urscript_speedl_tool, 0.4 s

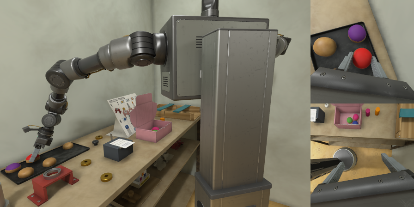R 389 71 1090, -41 91 10, 24 0 97, 110. L -644 403 766, -44 87 -25, -49 1 87, 53. Base. Camera 440, -1 18 98, 100 3 0

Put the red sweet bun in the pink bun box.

speedl(in_tool([0.000, 0.000, 0.000, 0.00, 0.00, 0.00]), a=5) # right
rq_move(0) # right
speedl(in_tool([0.029, -0.006, -0.211, 0.00, 0.05, 0.00]), a=5) # left
rq_move(140) # left
set_base([0.000, 0.000, 0.000])
